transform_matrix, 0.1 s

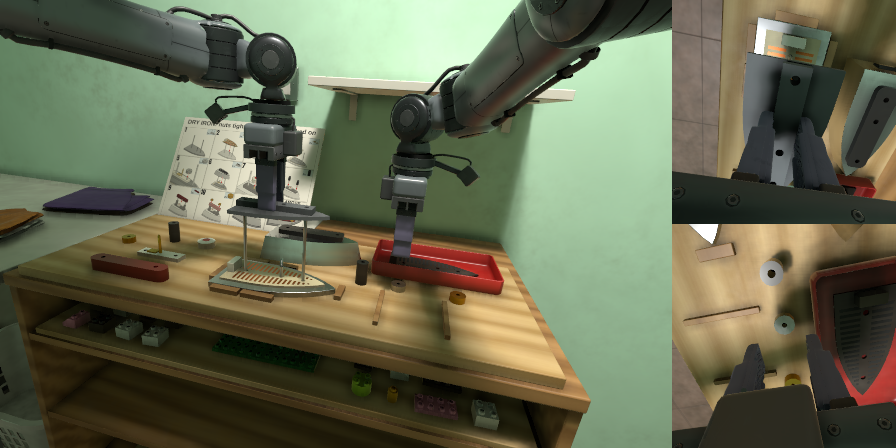R 376 -203 105, 0 0 -100, 100 2 0, 42. L 316 16 168, 1 0 -100, 100 2 1, 22. Base. Camera -204 -221 321, 92 22 -31, 25 -97 7
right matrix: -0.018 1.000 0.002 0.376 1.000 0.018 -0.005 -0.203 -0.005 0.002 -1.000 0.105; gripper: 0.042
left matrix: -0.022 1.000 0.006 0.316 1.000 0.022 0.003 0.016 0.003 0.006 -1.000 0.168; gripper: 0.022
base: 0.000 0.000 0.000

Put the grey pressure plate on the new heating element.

right matrix: -0.018 1.000 0.002 0.377 1.000 0.018 -0.005 -0.203 -0.005 0.002 -1.000 0.105
left matrix: -0.022 1.000 0.006 0.317 1.000 0.022 0.004 0.016 0.003 0.006 -1.000 0.147; gripper: 0.000
